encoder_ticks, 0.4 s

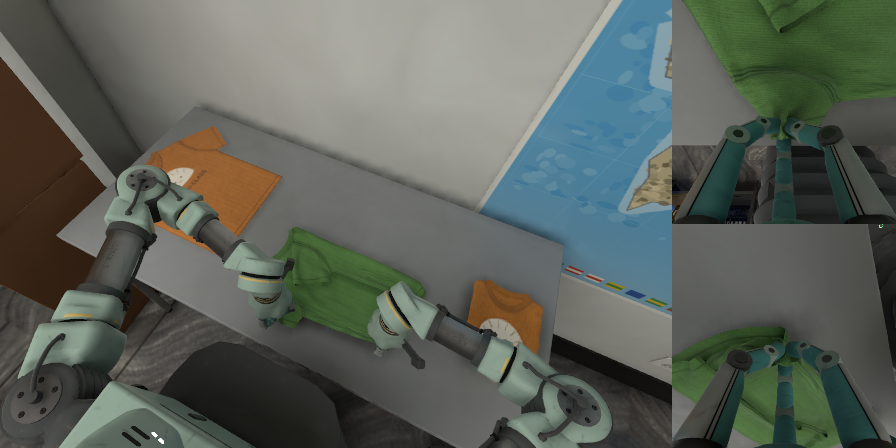R joints 87 40 -100 122 -128 97 113, 408 -162 37, 0 0 -100, -50 87 0, 3, tips 0 -7 147, 8 6 148, -9 7 147. L joints 89 30 -102 131 -128 97 13, 347 99 48, 0 0 -100, 50 -86 0, 3, tips 0 8 147, 8 -6 147, -9 -5 146. Torso joints 260. Base. Camera 160 -128 888, 49 21 -85, 43 -90 3
3036,2504,910,3431,589,3154,3331,3,0,-7,147,8,6,148,-9,7,147,3065,2387,884,3542,586,3155,2195,3,0,8,147,8,-6,147,-9,-5,146,260,0,0,2048

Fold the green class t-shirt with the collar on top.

3051,2499,921,3393,635,3166,3288,29,0,18,131,-24,-14,121,19,-11,124,3097,2395,910,3484,668,3160,2116,24,0,-16,131,-19,11,123,19,11,124,260,0,0,2048
